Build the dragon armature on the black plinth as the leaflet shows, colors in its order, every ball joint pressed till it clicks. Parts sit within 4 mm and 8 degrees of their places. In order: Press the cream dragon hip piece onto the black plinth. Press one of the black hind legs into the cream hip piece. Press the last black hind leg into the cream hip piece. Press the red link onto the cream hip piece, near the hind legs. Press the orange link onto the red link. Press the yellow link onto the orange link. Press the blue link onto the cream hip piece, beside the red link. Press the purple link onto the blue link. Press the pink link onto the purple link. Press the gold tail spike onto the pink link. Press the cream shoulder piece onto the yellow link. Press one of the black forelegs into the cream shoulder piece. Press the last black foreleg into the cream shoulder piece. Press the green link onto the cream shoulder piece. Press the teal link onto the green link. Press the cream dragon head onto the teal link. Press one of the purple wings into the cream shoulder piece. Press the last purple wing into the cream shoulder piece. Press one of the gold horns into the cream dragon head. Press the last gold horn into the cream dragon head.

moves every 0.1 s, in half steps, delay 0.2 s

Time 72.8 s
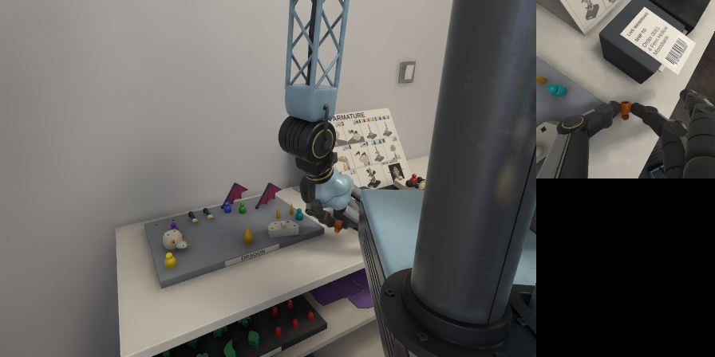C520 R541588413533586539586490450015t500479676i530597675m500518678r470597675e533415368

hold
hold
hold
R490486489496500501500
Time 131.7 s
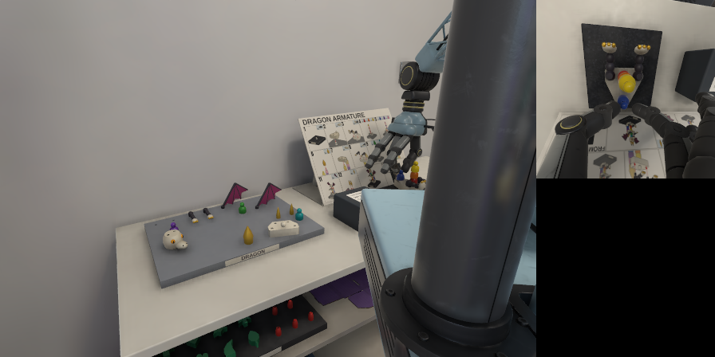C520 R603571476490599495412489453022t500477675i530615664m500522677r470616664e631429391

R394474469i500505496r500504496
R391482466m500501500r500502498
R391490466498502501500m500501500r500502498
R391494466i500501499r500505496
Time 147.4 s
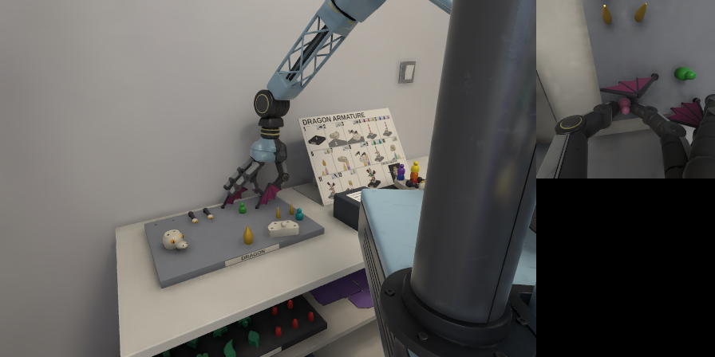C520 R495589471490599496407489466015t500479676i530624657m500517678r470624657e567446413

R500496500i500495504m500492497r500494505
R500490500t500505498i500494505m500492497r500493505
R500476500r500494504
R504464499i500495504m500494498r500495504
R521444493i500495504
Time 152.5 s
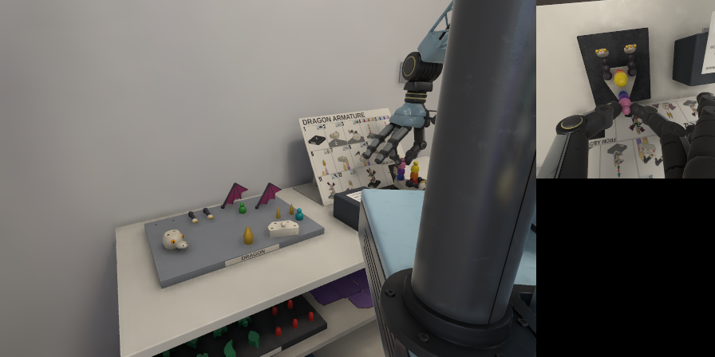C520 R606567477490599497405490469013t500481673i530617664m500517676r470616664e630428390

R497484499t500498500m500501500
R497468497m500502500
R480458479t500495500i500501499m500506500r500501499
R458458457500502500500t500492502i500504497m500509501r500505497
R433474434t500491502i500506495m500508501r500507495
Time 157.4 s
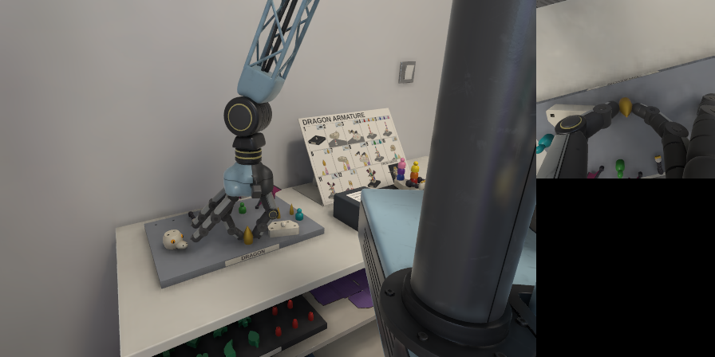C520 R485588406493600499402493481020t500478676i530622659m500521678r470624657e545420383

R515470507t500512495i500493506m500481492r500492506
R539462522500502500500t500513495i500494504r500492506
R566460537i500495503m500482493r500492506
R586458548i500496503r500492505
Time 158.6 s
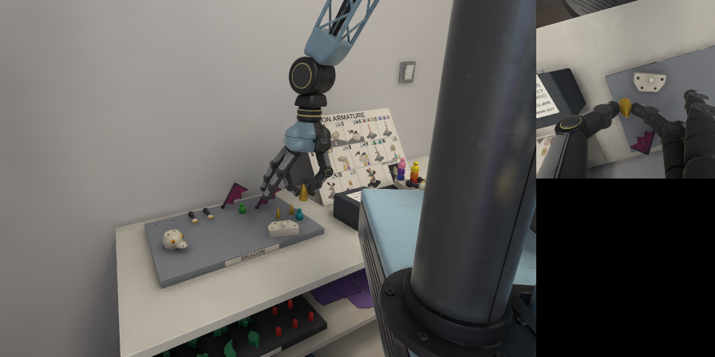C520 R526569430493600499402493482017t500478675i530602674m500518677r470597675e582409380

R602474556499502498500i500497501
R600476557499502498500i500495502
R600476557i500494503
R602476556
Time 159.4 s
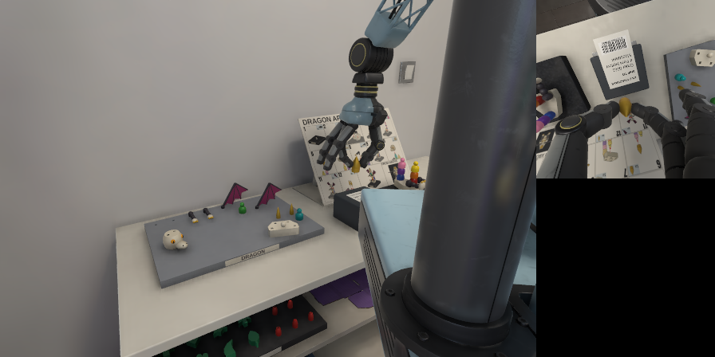C520 R566559454492600499402492484017t500478675i530595676m500518677r470595676e606410378

R602482556
R602484556501502497500
R600488557
R595494554
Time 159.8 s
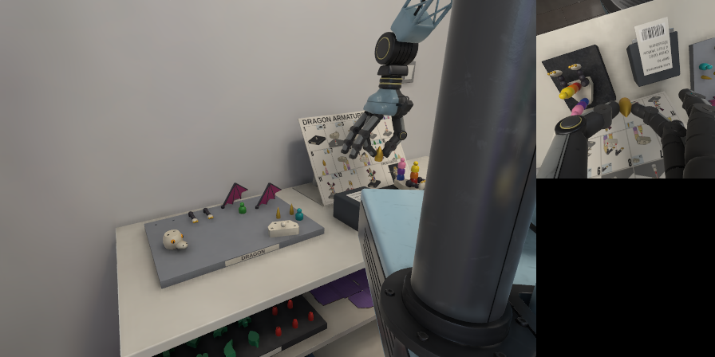C520 R586555465493600499401493485017t500478675i530595676m500518677r470595676e615413379

R588498548500502500500
R567506536
R542512524
R518512511
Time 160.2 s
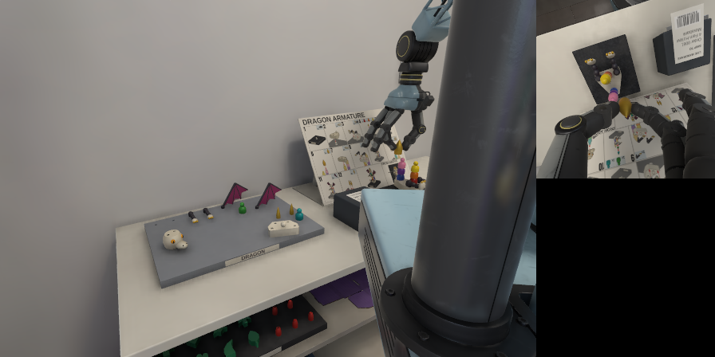C520 R603554476492600499401492486017t500478675i530595676m500518677r470595676e623419383

hold
hold
hold
hold
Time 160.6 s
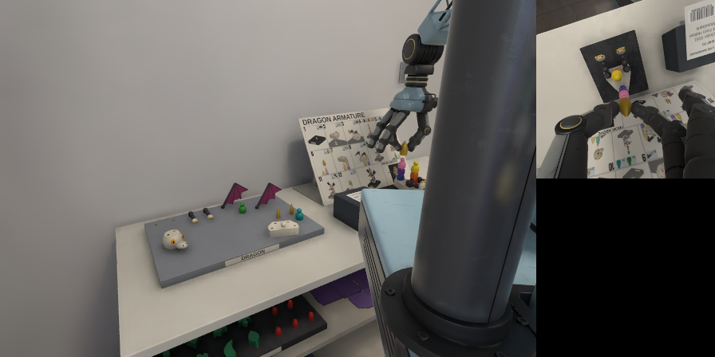C520 R606556477493600499401493486017t500478675i530595676m500518677r470595676e624420384

R500508500t500516494i500501499m500477490r500501499
R500516500t500526488i500503499m500463480r500503498
R500522500t500531485i500501499m500456474r500502499
R500520500t500531484i500499500m500455473r500500501
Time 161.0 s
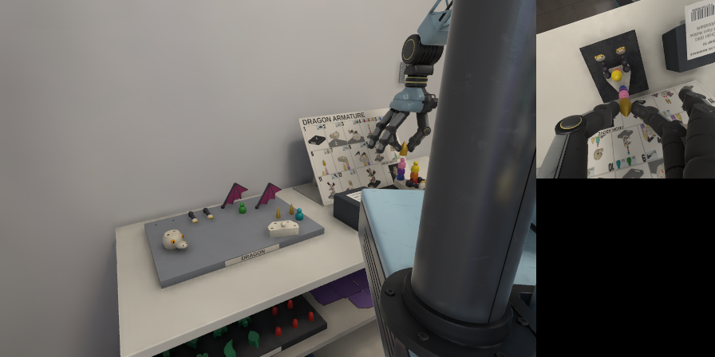C520 R606557477493600499401493486016t500479675i530596676m500518677r470596676e625421385

R500518500r500498501
R500518500
R500520500i500499501
R500522500
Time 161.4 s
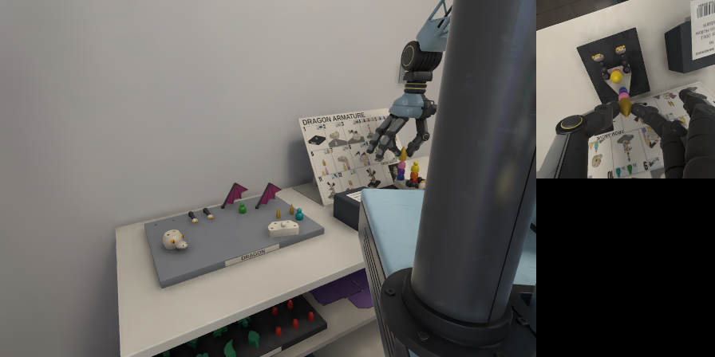C520 R606561477493600499401493486015t500480675i530595676m500518677r470595676e625422387

R500528500
R500534500
hold
hold
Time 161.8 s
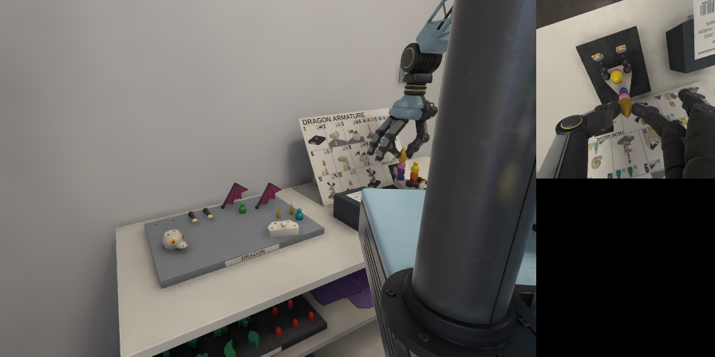C520 R606562477493600500401493486015t500481674i530595676m500519676r470595676e625423387

hold
R499520498
R499510498t500522490m500464482
R500506500t500508497m500487495
R500504500t500500499m500500501
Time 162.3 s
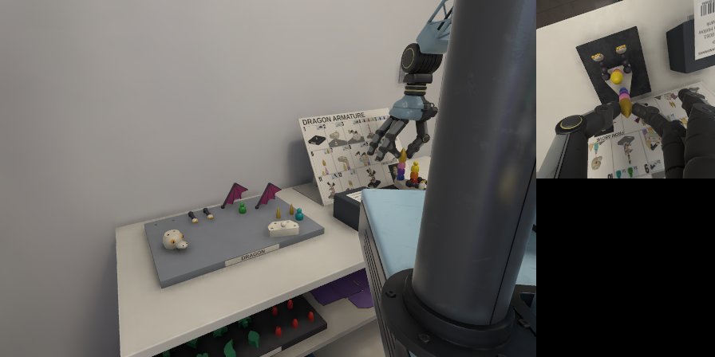C520 R606562477493600499401493486015t500481674i530595677m500519676r470595676e625423387

R500502500t500500499
R500500500m500501500
R500496500t500501500
R500488500t500498500m500502499
R500476500t500494501i500510495m500506500r500510495
R500470500t500492501i500517491m500506501r500519489
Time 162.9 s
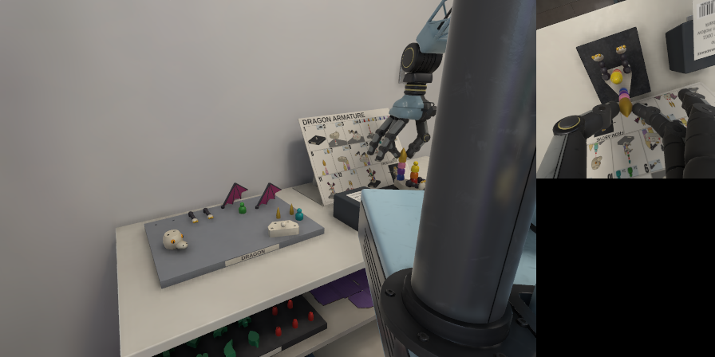C520 R606561477493600499401493486020t500478674i530595677m500521677r470595676e625422386

R500478500t500494501i500519489r500520488
Ri500516489r500518488
Rt500498501i500511491m500501500r500511492
Ri500509492r500507494
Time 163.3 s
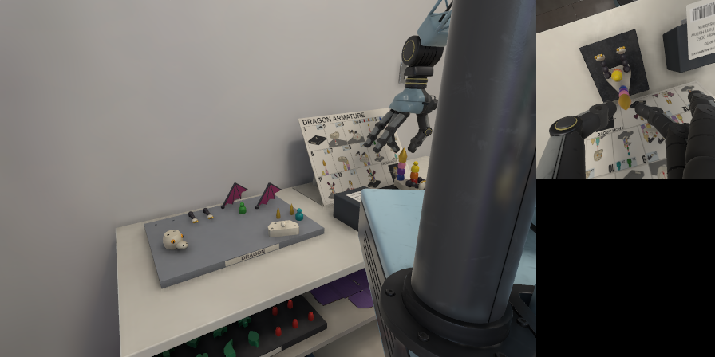C520 R606556477493600499401493486032t500471675i530613667m500527678r470614665e624420384

hold
Rt500497502i500504497m500504502r500504496
Rt500482506m500519505
Rt500460506m500540505
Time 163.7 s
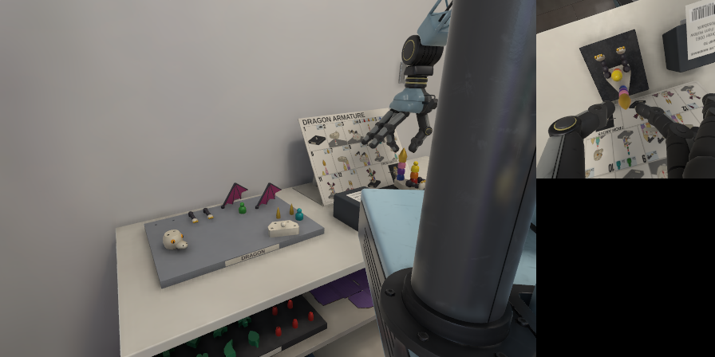C520 R606557477493600499401493486034t500470676i530623658m500527678r470620661e624421385

Rt500447499m500552499
Rt500458496m500543495
hold
Rt500485495
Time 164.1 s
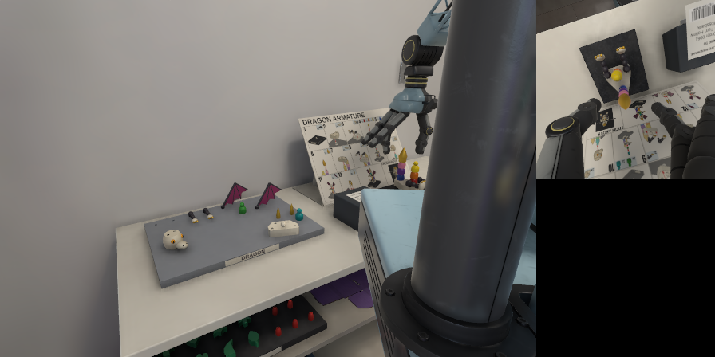C520 R606557477493600499401493486124t500427681i530625657m500574682r470621661e624421385

hold
Rt500495498
R493496492t500501499m500497499r500504496
R481488477t500506500m500494500
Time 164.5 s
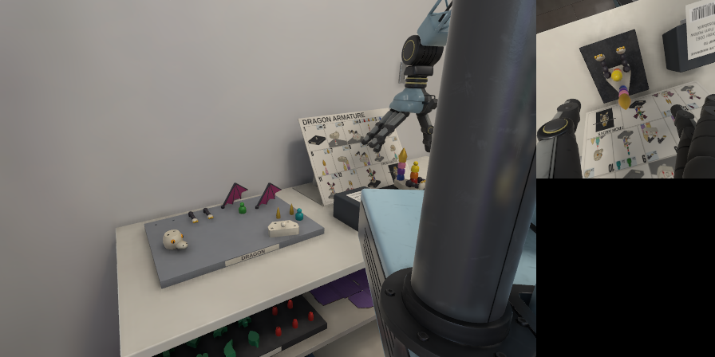C520 R606557477493600499401493486152t500409676i530625657m500590678r470621661e624421385

R461484454t500509500m500491500
R439488434t500510500m500490500
R425500422499500498500t500510500m500490500
R418506420t500508500m500490500
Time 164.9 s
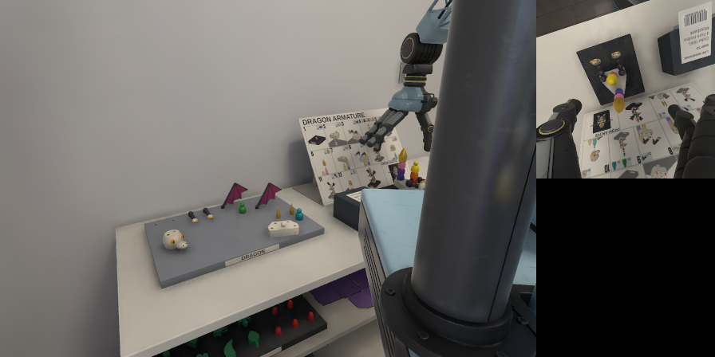C520 R601555471493600499401493486142t500416676i530625657m500581679r470620661e621415379

R414512424499500498500t500507499m500490499
R413514426t500506499m500489499
R410516429499498498500t500506500m500489500
R409516432t500507500m500494500
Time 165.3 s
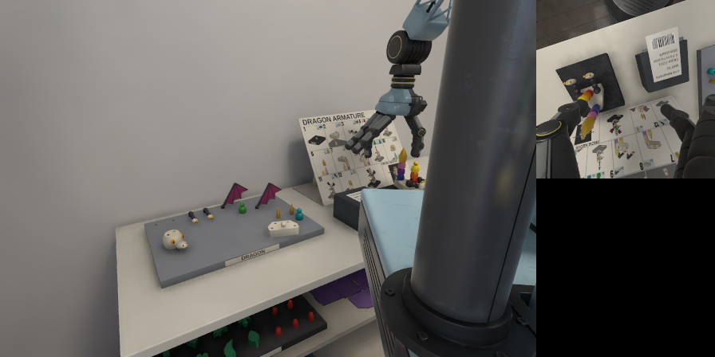C520 R584556455495600500401495486118t500426676i530625657m500568678r470620661e611408373

R406518435499498498500t500508500m500494500
R405522438t500509500m500495500
R401522441499500498500t500509500
R400524443t500501500m500493500r500504496
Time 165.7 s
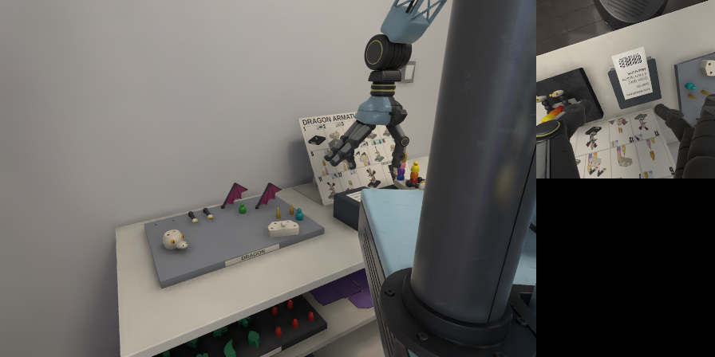C520 R566560441496600500401496485102t500433676i530625657m500558678r470620661e600405371

R400524448499498498500t500511500i500497502m500476498r500502498
R398526450t500499499i500500499m500501500r500505495
R398528455t500502500i500501499r500506495
R396530455500500500500t500502500m500511501
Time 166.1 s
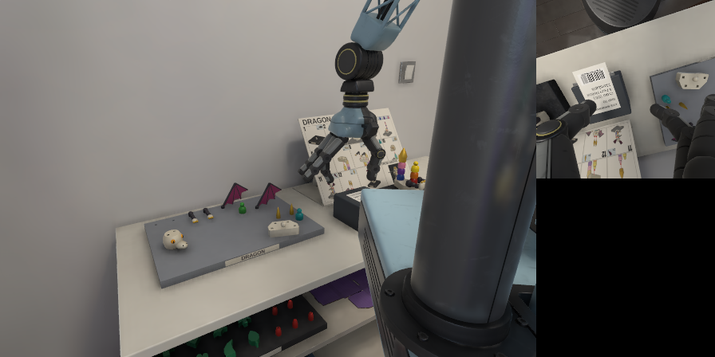C520 R546565430498600500401498485079t500441676i530622659m500543677r470619662e588405373

R396532462501500497500t500502500m500505500
R393532465
R398536469m500501500
R407536475500498500500
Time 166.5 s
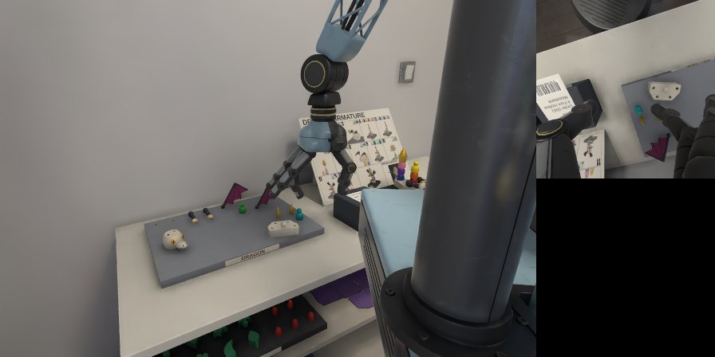C520 R526571421500600500401500485089t500442676i530625657m500555678r470624658e573408377

R426536483
R448532490
R475524496
R491510499
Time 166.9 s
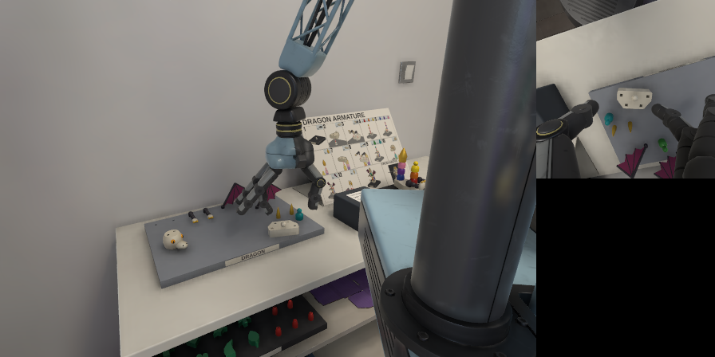C520 R508578416500600500401500484090t500442676i530624657m500555678r470624657e561413382

hold
hold
R502500499
hold
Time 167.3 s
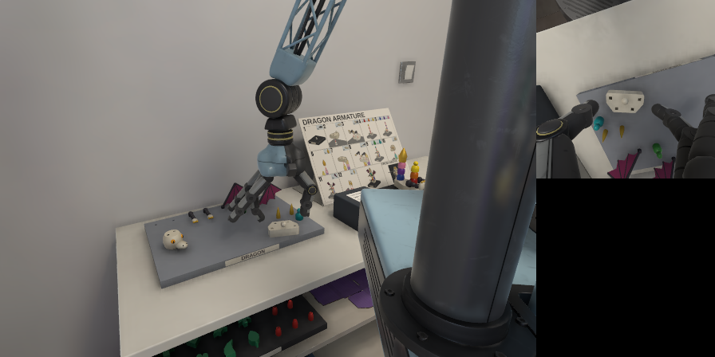C520 R506580416500600500401500484090t500442676i530624657m500555678r470624657e559414382

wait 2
R500514500
R501528497
R501538497
R502534499t500501500m500498500
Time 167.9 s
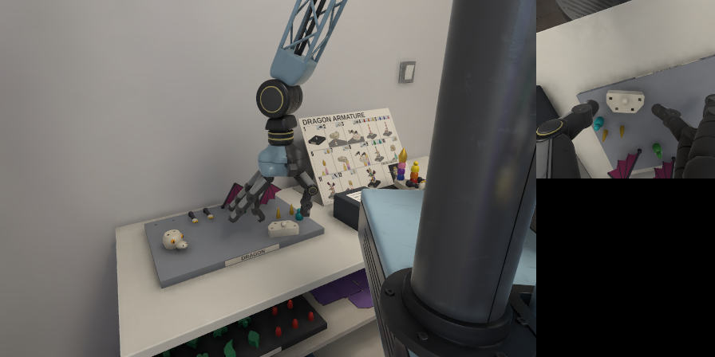C520 R506582415500600500401500484090t500442676i530624657m500555678r470625657e558416384

R500528500t500505500m500495500
R500522500
R500514500m500495500
R500508500t500504500m500495500
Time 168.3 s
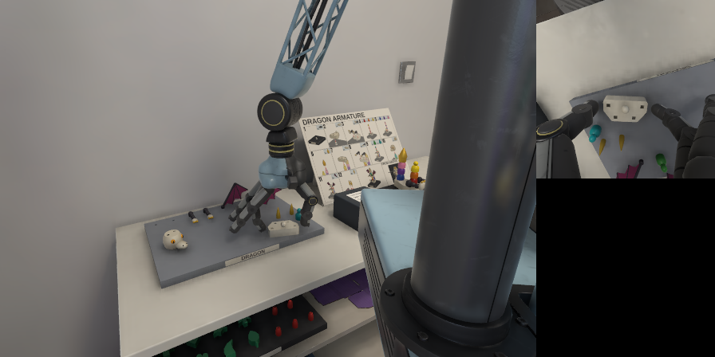C520 R506589415500600500401500484085t500444676i530624657m500553678r470625657e555419387

Rt500504500m500495499
Rt500505499m500495496
Rt500503499m500500501
Rt500512499i500497503m500481499r500498501
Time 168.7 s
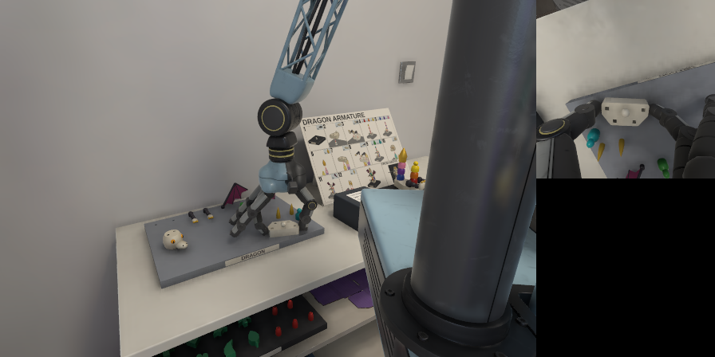C520 R506590415500600500401500484076t500448676i530624657m500547678r470625657e554420387

Rt500525496i500493506m500461492r500495504
Rt500535492i500493506m500446481r500492507
R500496500i500492506m500448481r500493505
R502490499t500537490i500492506m500448478r500494504
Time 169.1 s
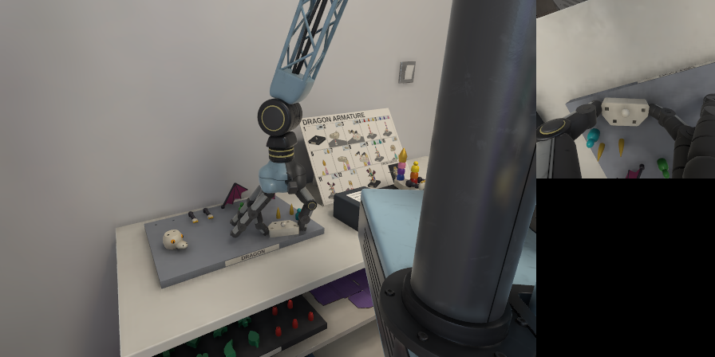C520 R506590415500600500401500484071t500451676i530620661m500545678r470618663e554420387

R505480502i500492506r500495503
R513470506i500492505r500492505
R535458515500498500500t500537491i500492505r500492505
R560452526500496500500r500492505
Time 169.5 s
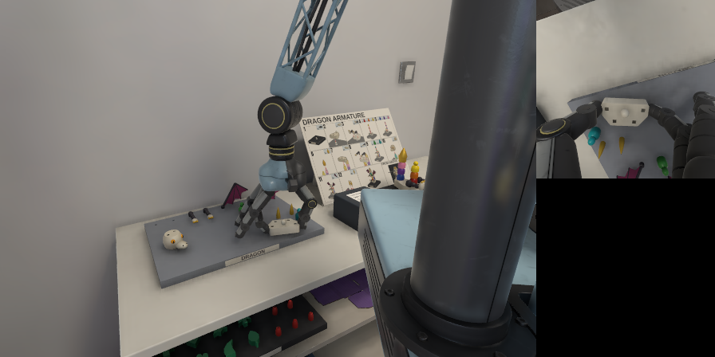C520 R507588416500600500401500484071t500451675i530611668m500545677r470610668e557417386

R578448535500494500500i500494504r500494503
R590452539500494500500
R593454542500492500500
R595456543499492498500i500500499r500496501
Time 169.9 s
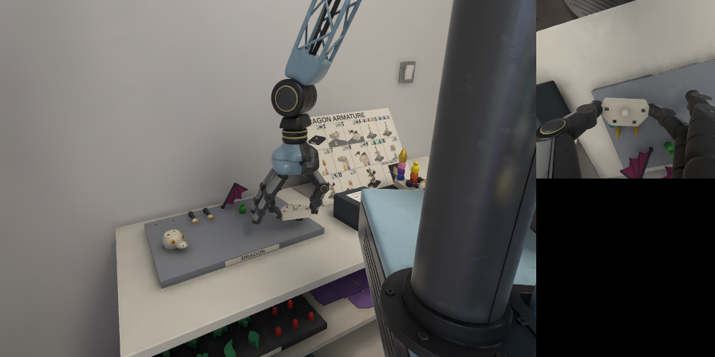C520 R519578421500600500402500481071t500451675i530603673m500545677r470600674e571412382

R596458545499492498500
R595460543500492500500i500500499r500496502
R597462543500490500500i500496502
R598464545500490500500i500494503
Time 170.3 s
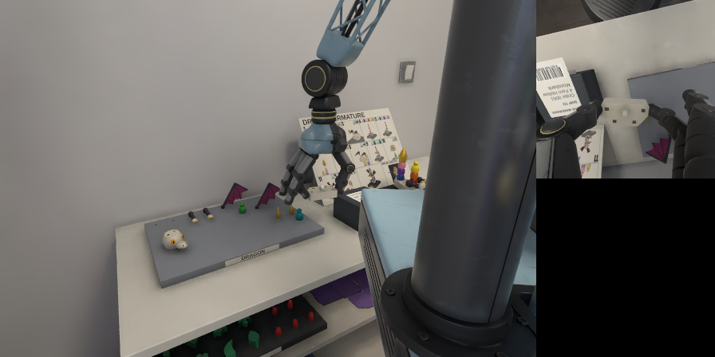C520 R537570431500600501403500475071t500451675i530601673m500545677r470596675e586408378

R596466545499490498500
R598466545499492498500
R598468545500490500500
R598470546500490500500
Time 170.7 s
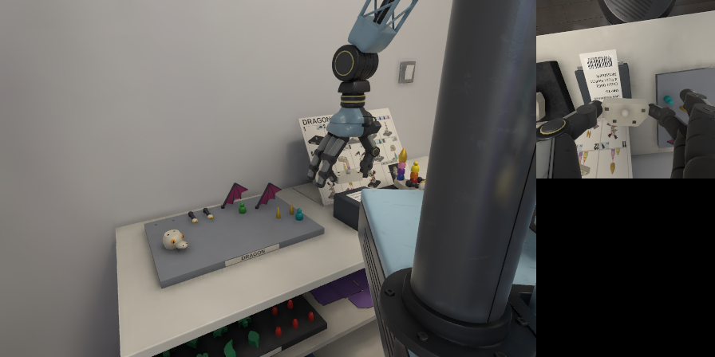C520 R557562440500600500405500468071t500451675i530596676m500545677r470595677e599406374

R600474546500490500500
R600474546499492498500
R600476544499492498500
R600478546499492498500
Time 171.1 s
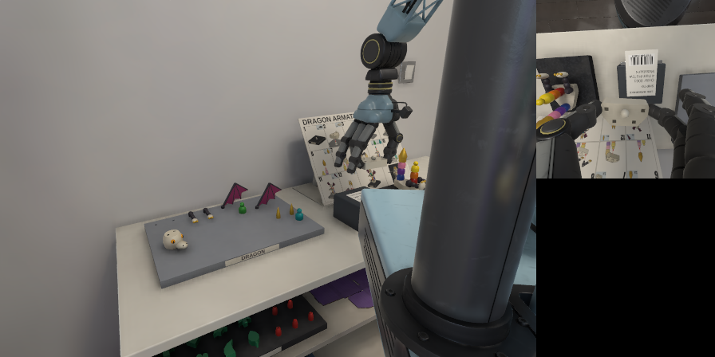C520 R577557449499600500408499462071t500450676i530596676m500544677r470595677e610407372

R600486546502492499500
R600492546502492499500
R595504541502494499500t500538490i500499500m500450480
R581514538500494500500
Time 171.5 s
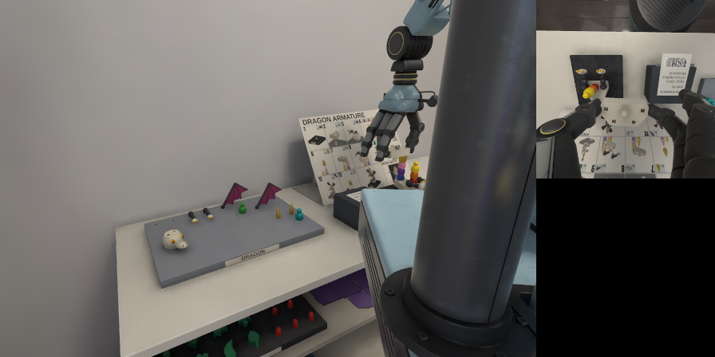C520 R597553459499600500410499456071t500450676i530595676m500544677r470595677e620410373

R555526525
R528528514
R508518504501498497500
hold
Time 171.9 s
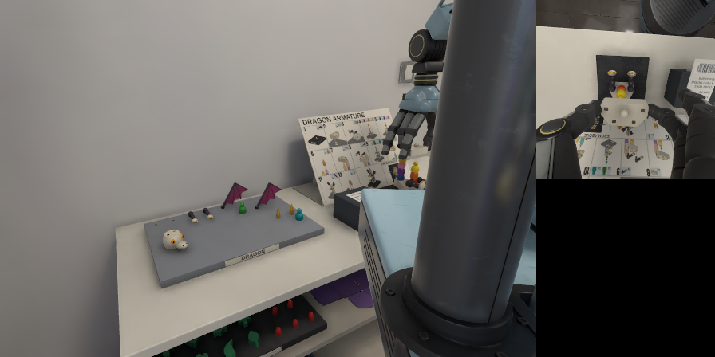C520 R611556466499600499412499453071t500450676i530594676m500544677r470594677e627416377

R500500500
hold
hold
hold
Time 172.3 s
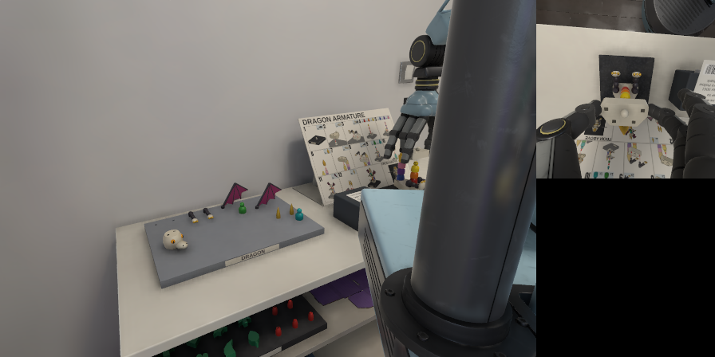C520 R611558466500600500412500452071t500450676i530594676m500544677r470594677e627416377

R499506498
R499514498503502501500
R499520498
R500520500
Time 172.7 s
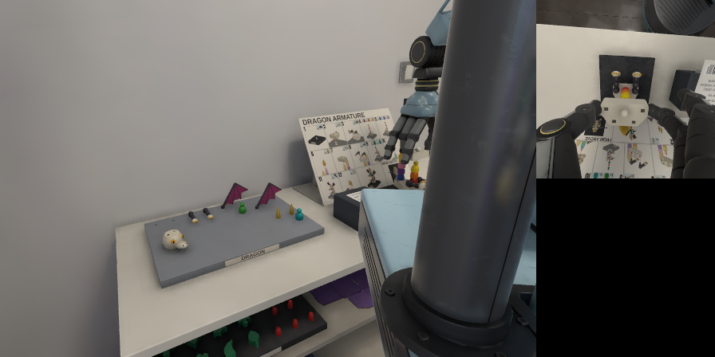C520 R611559466500600500412500453071t500450676i530594676m500544677r470594677e627416378

R500518500
R500518500
R500520500
R500522500
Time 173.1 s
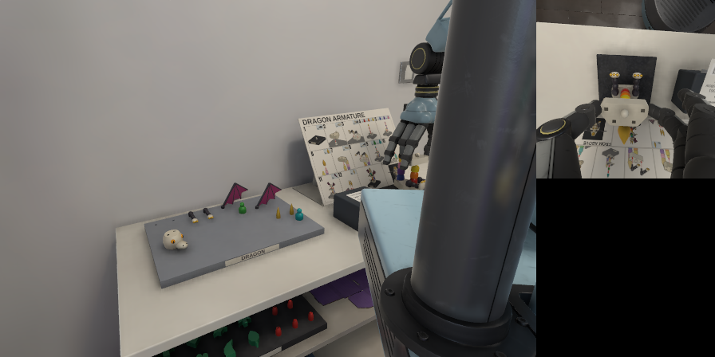C520 R611563466499600501412500453071t500450676i530594676m500544677r470594677e627418380

R500524500
R500528500
R500528500
hold
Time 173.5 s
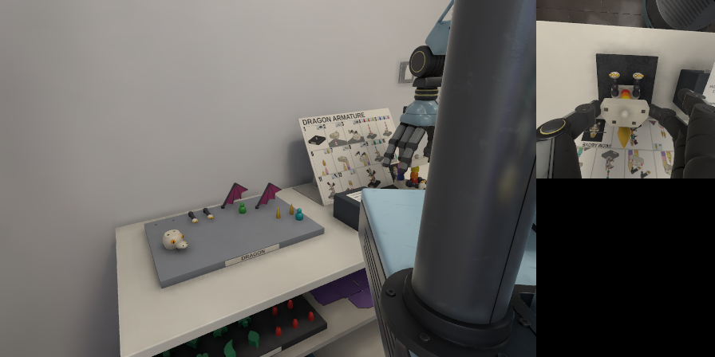C520 R611564466500600502412501453070t500451676i530594676m500545675r470594677e627418381

R501524497
hold
hold
R499516498
R499508498t500528494m500460489
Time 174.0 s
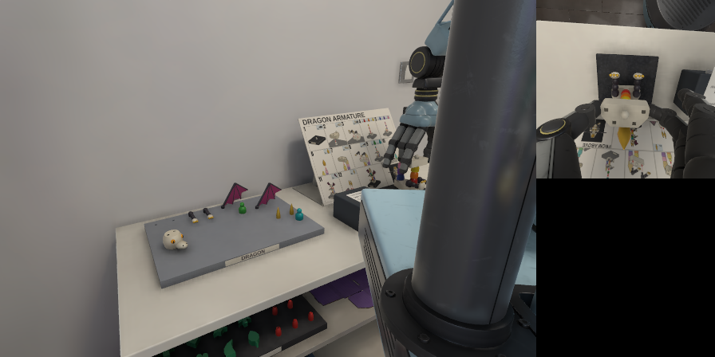C520 R611565466500600502412501453070t500451675i530594676m500545675r470594677e627418381

R500506500t500510499m500486498
R502504499t500499500m500500501
R502502499m500500502
R500500500m500499502
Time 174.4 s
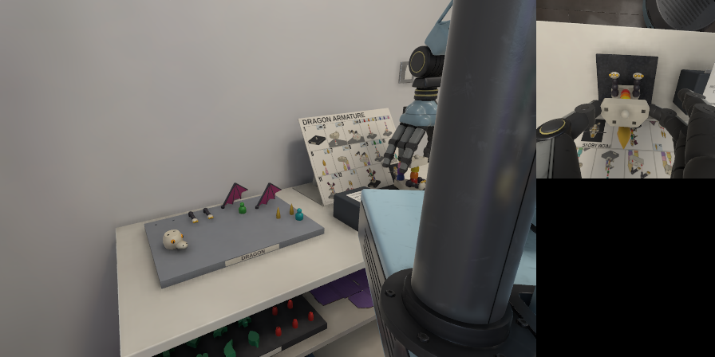C520 R611564466500600501412500453073t500450675i530594676m500546676r470594677e627418380

R500500500t500499501m500499502
R500498500t500497501m500501501
R500484500t500496501m500502501
R497468499
R482448491t500496500i500507497m500503500r500507497
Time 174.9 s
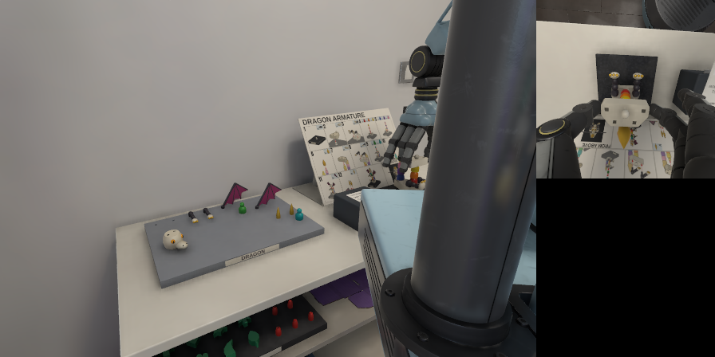C520 R611564466499600501412500453078t500447676i530594676m500548678r470594677e627418380

R461438484t500486499i500530481m500498499r500530480
R430446475t500490499m500494495
R407466469498500501500t500497500i500519486m500491491
R391488466t500503500m500490487
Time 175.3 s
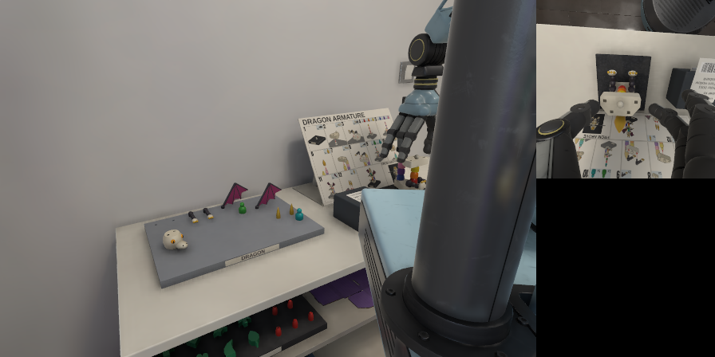C520 R607553464500600501412500453087t500439676i530613666m500549678r470612666e622411373

R390500468499498503500m500490487
R389508473499498503500t500507499m500491491
R390514475t500510500m500491496
R388518477499500503500t500511500m500491499
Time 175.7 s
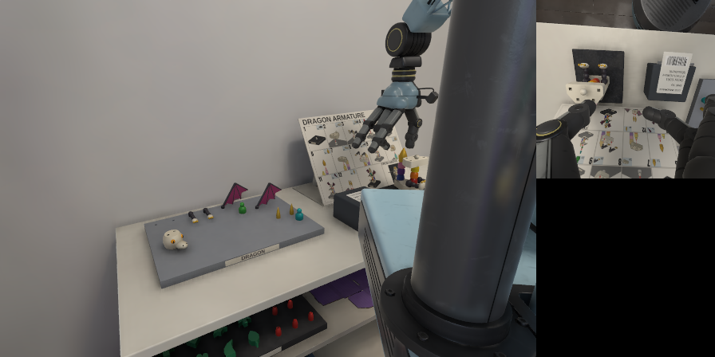C520 R585551457499600501412499453072t500438676i530624657m500534663r470624657e613408372

R388520477499500503500t500512495m500494499
R389522479499500503500t500511492m500495500
R390524481t500510488m500495500
R389526483499500503500t500509486
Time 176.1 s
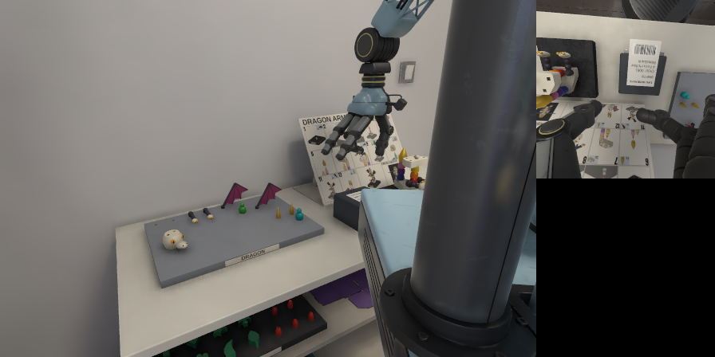C520 R563555452498600500412498453050t500452674i530624657m500525660r470624657e603408377

R389526485t500509490m500498500
R390528487499500503500t500509494
R390528489t500509499
R391528491499500503500t500507500
